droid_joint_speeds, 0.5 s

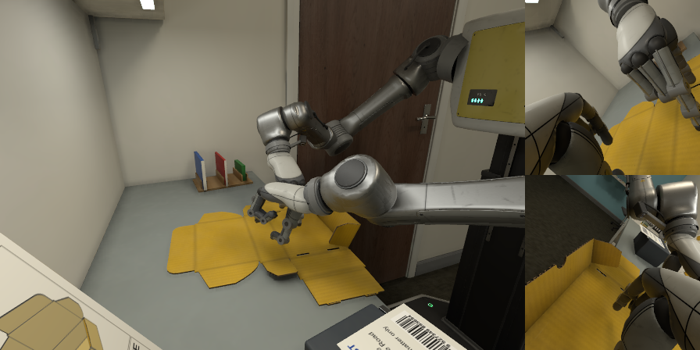R joints 38 28 -27 97 70 -84 -41, 636 -110 39, 4 3 -100, 6 100 3, 59, tips 10 -1 135, 16 100 137, 6 47 80, -11 43 71. L joints 59 37 -79 86 24 -12 39, 737 -21 58, 34 -30 -89, -43 79 -43, 19, tips 16 -26 122, 17 -76 124, 7 -47 80, -11 -44 72. Torso joints 765. Base. Camera 892 441 343, -30 -90 -32, -95 32 -2

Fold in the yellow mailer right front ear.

[-0.36, 0.16, 0.37, 0.45, -0.10, 0.19, 0.49, 0.53, 0.003, 0.017, -0.001, 0.000, -0.015, -0.002, 0.000, 0.000, 0.000, 0.000, 0.000, 0.000, 0.69, 0.10, -0.76, 0.18, 0.51, 0.22, -0.01, 0.75, -0.002, 0.007, 0.000, -0.002, -0.009, 0.000, 0.000, 0.000, 0.000, 0.000, 0.000, 0.000, 0.001, 0.000, 0.000, 0.000]
